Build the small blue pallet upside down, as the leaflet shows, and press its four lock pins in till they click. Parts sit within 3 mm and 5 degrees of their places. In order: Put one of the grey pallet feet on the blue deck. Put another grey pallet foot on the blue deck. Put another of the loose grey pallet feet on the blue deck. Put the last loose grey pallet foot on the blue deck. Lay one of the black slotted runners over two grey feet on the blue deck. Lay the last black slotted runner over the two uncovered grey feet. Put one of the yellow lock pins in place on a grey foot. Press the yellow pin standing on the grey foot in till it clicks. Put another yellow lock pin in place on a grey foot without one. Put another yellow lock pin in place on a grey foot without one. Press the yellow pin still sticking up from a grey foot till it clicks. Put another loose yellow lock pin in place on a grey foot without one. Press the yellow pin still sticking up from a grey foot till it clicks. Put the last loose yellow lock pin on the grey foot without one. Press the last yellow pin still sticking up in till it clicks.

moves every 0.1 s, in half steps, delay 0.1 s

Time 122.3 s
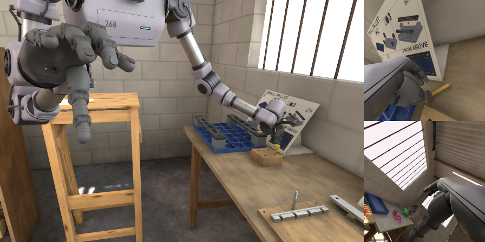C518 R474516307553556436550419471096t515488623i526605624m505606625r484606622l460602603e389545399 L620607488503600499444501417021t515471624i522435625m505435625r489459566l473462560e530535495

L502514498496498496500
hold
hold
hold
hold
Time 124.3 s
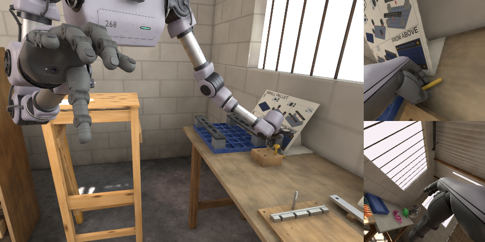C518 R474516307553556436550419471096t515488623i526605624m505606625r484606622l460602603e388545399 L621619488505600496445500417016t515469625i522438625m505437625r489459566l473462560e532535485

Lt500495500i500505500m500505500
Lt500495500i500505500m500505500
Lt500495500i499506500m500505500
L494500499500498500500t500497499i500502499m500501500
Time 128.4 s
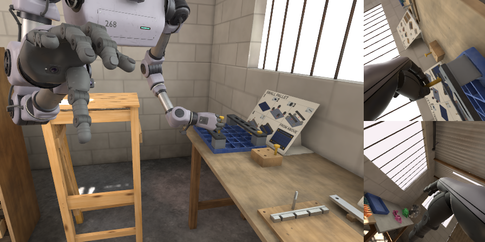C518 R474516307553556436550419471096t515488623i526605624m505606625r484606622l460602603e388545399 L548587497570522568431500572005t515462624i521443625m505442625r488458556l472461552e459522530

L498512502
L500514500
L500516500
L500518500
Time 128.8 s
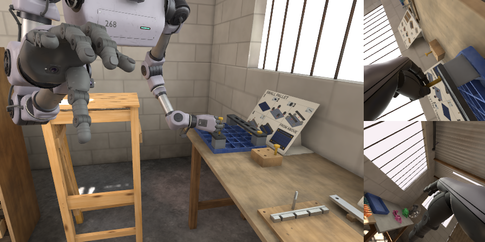C518 R474516307553556436550419471096t515488623i526605624m505606625r484606622l460602603e388545399 L548589497572516568431502572005t515463624i521443625m505443625r488457556l472460551e460524528

L500524500
L500526500
L500528500
L500526500
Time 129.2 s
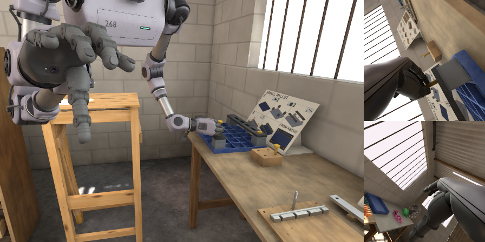C518 R474516307553556436550419471096t515488623i526605624m505606625r484606622l460602603e388545399 L548593497572516568431502572005t515463625i521443625m505443625r488457556l472460551e462526526

L500516500
L500506500
hold
hold
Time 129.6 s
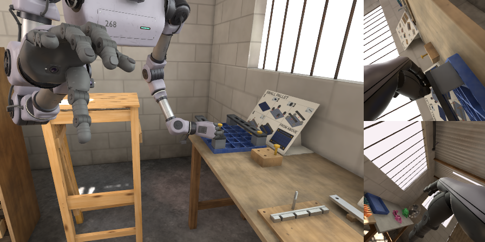C518 R474516307553556436550419471096t515488623i526605624m505606625r484606622l460602603e388545399 L548597497572516568431502572005t515463625i521443625m505443625r488457556l472460551e463528524

Lt502487496i499507498m500505498
L500498500t501496498i500502499m500502499
Lt500501500i500499500m500499500
L502496500
Li500499500m500499500
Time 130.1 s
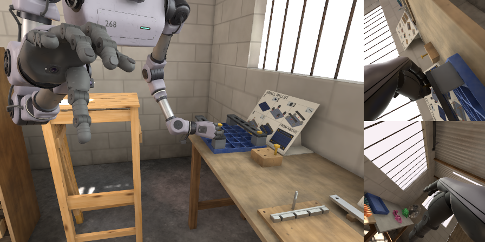C518 R474516307553556436550419471096t515488623i526605624m505606625r484606622l460602603e388545399 L548596497571516568431502572007t515464625i521442625m505443625r488457556l472460551e462527524

L498496498t500501500i500499500m500499500
L489498491t500502500i500497500m500497500
L480498482t500508499i501494500m500493500r500501503l500501502
L475496477t500506500r500503506l501502505
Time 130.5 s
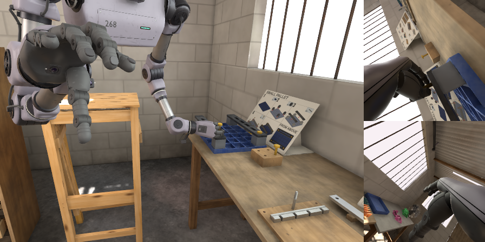C518 R474516307553556436550419471096t515488623i526605624m505606625r484606622l460602603e388545399 L547596497571516568431502572010t515466625i522441625m505441625r488457556l472460551e462527524

L477488478498500500500r500503506l501502506
L486458487491500509500t500501500m500499500r500502506l500502506
L496430498484500518500r500500505
L504422516480500522500l500500503
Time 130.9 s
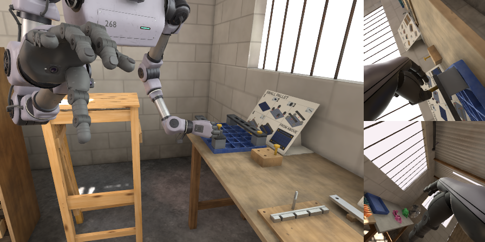C518 R474516307553556436550419471096t515488623i526605624m505606625r484606622l460602603e388545399 L543592492571520568431502572022t515472625i522435625m505434625r489460562l473462557e456525523

L509436527478500523500r500500502
L514462539476500523500l500500501
L515490543478500521500
L509516529487500514500
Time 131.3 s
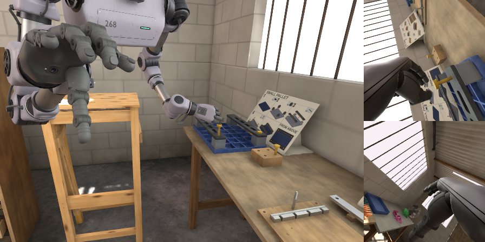C518 R474516307553556436550419471096t515488623i526605624m505606625r484606622l460602603e388545399 L544580497566542563430502572021t515471624i522435625m505435625r489460566l473462559e456512537

L503534512
L500544498
L500548498i500499500
L498550502
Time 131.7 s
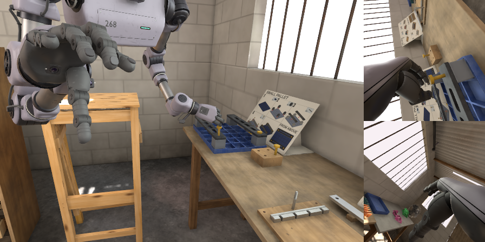C518 R474516307553556436550419471096t515488623i526605624m505606625r484606622l460602603e388545399 L546585501563549560430502572021t515471624i522436625m505435625r489460566l473462560e460511540

L494552503
L494544501
L496534500i500498501
L496522500
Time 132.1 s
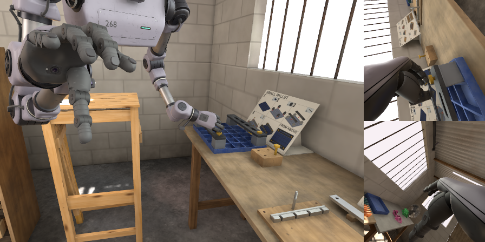C518 R474516307553556436550419471096t515488623i526605624m505606625r484606622l460602603e388545399 L546594501563548560430503571021t515471624i522435625m505435625r489460566l473462560e461516536

hold
hold
L496492500
L504470496i500497500
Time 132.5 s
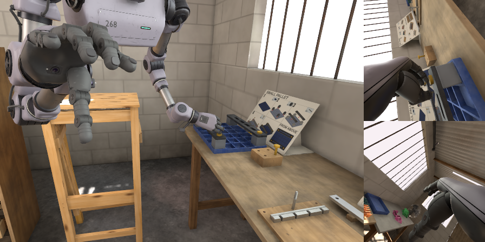C518 R474516308553556436550419471096t515488623i526605624m505606625r484606622l460602603e388545399 L546595501564548560430503571021t515471624i522436625m505435625r489460566l473462560e461517536

L532454480502496500500i500499500
L562452465504492498500
L581456453506490497500i500501500
L585460450506490497500
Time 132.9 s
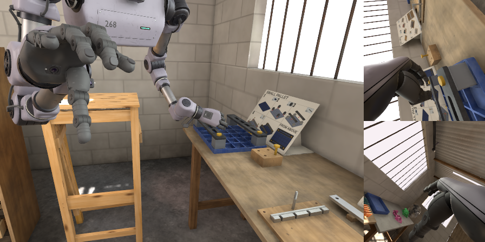C518 R474516308553556436550419471096t515488623i526605624m505606625r484606622l460602603e388545399 L552588497562548562428502570022t515471624i522434626m505435625r489460566l473462560e463518536

L589464450506488497500
L591470449506488497500
L591478447506490497500
L595486447506490497500
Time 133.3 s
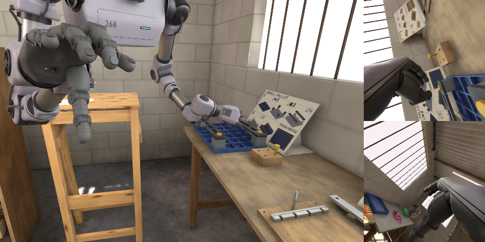C518 R474516307553556436550419471096t515488623i526605624m505606625r484606622l460602603e388545399 L570580488557545569423500564022t515471624i522435625m505435625r489460566l473462560e474529526

L595498447504488498500
L593510447504488498500
L589528448504490498500
L583542452506490495500
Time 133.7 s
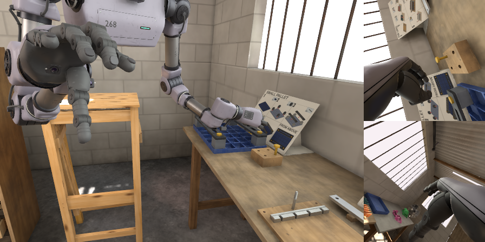C518 R474516307553556436550419471096t515488623i526605624m505606625r484606622l460602603e389545399 L589579477552542574418499557021t515471624i522435625m505435625r489460566l473462560e488540510

L576558457504490498500
L564568463504492498500
L545562473502494498500
L526548485502496498500
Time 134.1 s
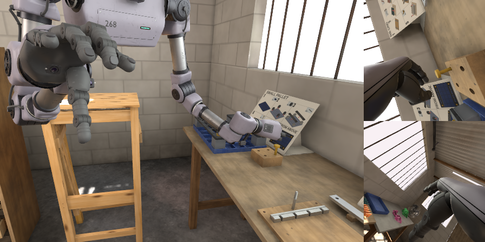C518 R474516307553556436550419471096t515488623i526605624m505606625r484606622l460602603e389545399 L605590468547538580414499551021t515471624i522435625m505435625r489460566l473462560e503545491

L513532492500498500500
L506516497
hold
hold
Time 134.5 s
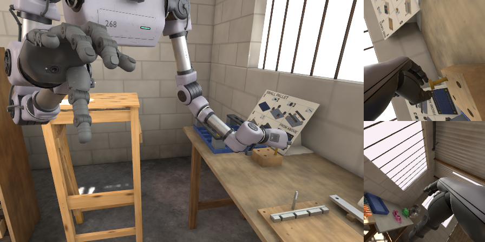C518 R474516307553556436550419471096t515488623i526605624m505606625r484606622l460602603e388545399 L609596466546537581413500549021t515471624i522435625m505435625r489460566l473462560e508545484

hold
hold
hold
L498502500504500498500t500505500i500496500m500496500
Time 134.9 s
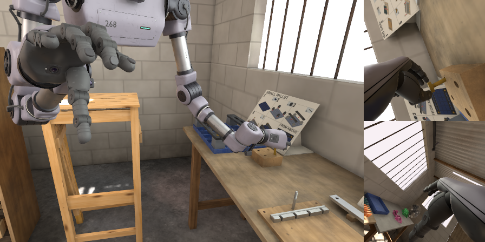C518 R474516307553556436550419471096t515488623i526605624m505606625r484606622l460602603e388545399 L609597466546537581413499549021t515471624i522435625m505435625r489460566l473462560e508545484

L498506502506498495500t500509500i501493500m500493500
L498520500t500509500i501492500m500493500
L500534500t501508500
L500542500t500502500
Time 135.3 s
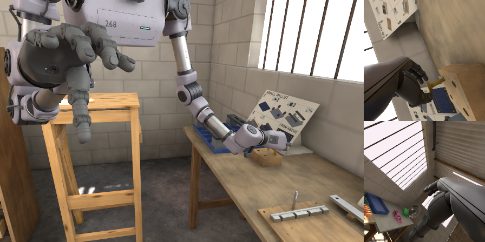C518 R474516307553556436550419471096t515488623i526605624m505606625r484606622l460602603e388545399 L609598466546534582413500549034t515478624i523429625m505429625r489460566l473462560e508545483

L500538500
L500524500t500498500
hold
hold
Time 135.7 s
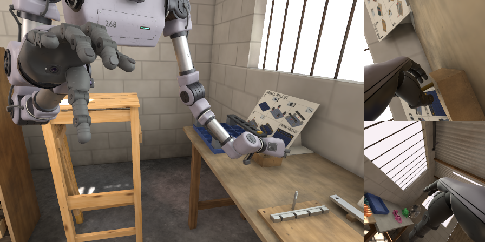C518 R474516307553556436550419471096t515488623i526605624m505606625r484606622l460602603e388545399 L609606466546534582413500548039t515481624i523426625m505427625r489460566l473462560e511545479

hold
Lt500497500i500504500m500503500
Lt500495500i500505500m500504500
Li500505500
Lt500496500i499505500m500504500
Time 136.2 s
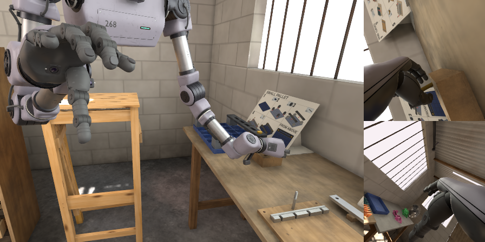C518 R474516307553556436550419471096t515488623i526605624m505606625r484606622l460602603e388545399 L609606466546534582413500549033t515477624i523429625m505429625r489460566l473462560e511545479

Lt500496500i500505500m500504500
Li499505500m500504500
Lt500496500i499506500m500504500
Lt500496500i499506500m500504500
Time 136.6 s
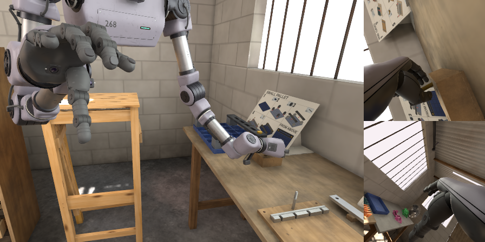C518 R474516307553556436550419471096t515488623i526605624m505606625r484606622l460602603e388545399 L609606466546534582413500549023t515473624i522435625m505434625r489460566l473462560e511545479

Lt500496500i499506500m500504500
Lt500496500i499506500m500504500
Lt500496500i499506500m500504500
Lt500496500i499506499m500504500
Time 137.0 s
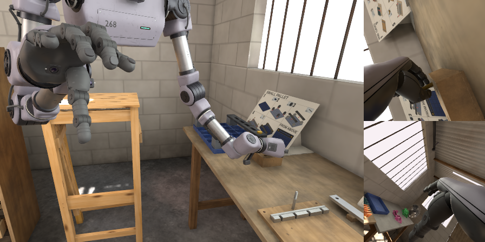C518 R474516307553556436550419471096t515488623i526605624m505606625r484606622l460602603e388545399 L609606466546534582413500549012t515468624i521442626m505439625r489460566l473462560e511545479

Lt499500500i500502499m500504500
Lt500501500m500504500
Lm500504500
Lm500504500
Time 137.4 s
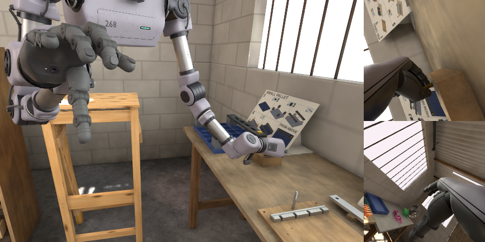C518 R474516307553556436550419471096t515488623i526605624m505606625r484606622l460602603e388545399 L609606466546534582413500549009t515468625i521444626m505444625r489460566l473462560e511545479

Li500501500m500505500
Lt500494498i500503499m500501499
Lt501488497i500506498m500502498r500500498l500500498
L498488500m500502498r500500497
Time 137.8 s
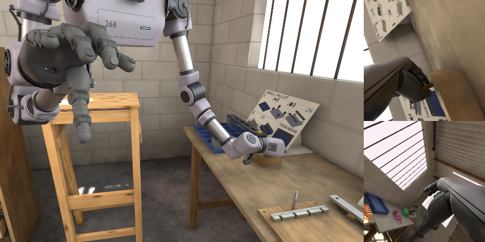C518 R474516307553556436550419471096t515488623i526605624m505606625r484606622l460602603e388545399 L609606466546534582413500549006t515468624i521444626m505448625r489460566l473462560e511545479

L500464500t501489497i499506498m500504498l500500497
L500444502i499507497r500500497
L499438506500498500500t501489497i499508497m500505498r500500497l500500498
L495436525496488502500t501487496i499509497m500506497l500500498
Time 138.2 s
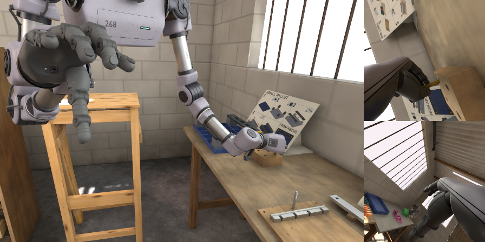C518 R474516307553556436550419471096t515488623i526605624m505606625r484606622l460602603e388545399 L609600467546534582413500549003t515464624i521445625m505447624r489460563l473462557e509545483

L486434554489474507500t502485495i499509497r500500497l500500498
L477442581485464510500i499510497m500506497l500500498
L467450596483458510500t502484495i499510496m500507497r500499497l500499498
L459462603485456508500l500499498
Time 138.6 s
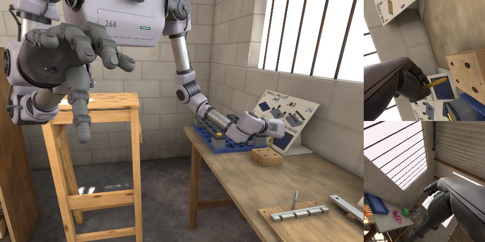C518 R474516307553556436550419471096t515488623i526605624m505606625r484606622l460602603e388545399 L606587476532542585406499535002t515464624i521445626m505448624r489460559l473462554e506544492

L457470601487456508500r500499498l500499498
L453476602489454507500
L451480604491454507500
L449486604493454505500t503484494i499510496m500506497r500498499l500499499
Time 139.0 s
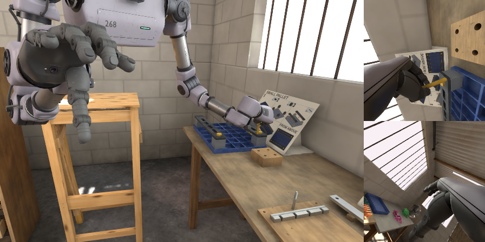C518 R474516307553556436550419471096t515488623i526605624m505606625r484606622l460602603e388545399 L595581497503553585400496506002t515464624i521445625m505448624r488459557l473461552e508539508

L447488605494452505500i499512496
L445492603494452505500
L443492603496450504500
L439494604498448504500
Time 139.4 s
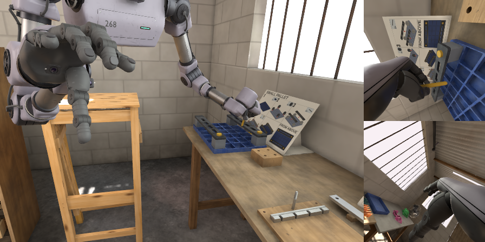C518 R474516307553556436550419471096t515488623i526605624m505606625r484606622l460602603e388545399 L583579518474557578404491475000t514462624i521445626m505450624r488457556l472460551e512528525

L439498602499448506500
L439500600501448506500
L435500602503446506500i499513494m500504498l500499500
L433502598507446505500
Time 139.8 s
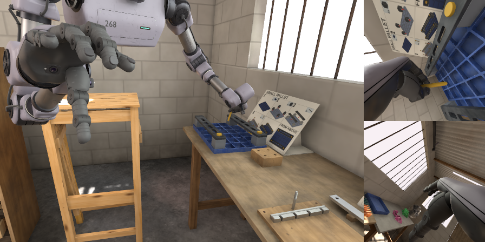C518 R474516307553556436550419471096t515488623i526605624m505606625r484606622l460602603e388545399 L569578538447556563419487443000t514462623i521445626m505450624r488457556l472460551e519509541

L432504596509446505500
L430508594509444505500
L426510597511442507500
L426512595515440508500
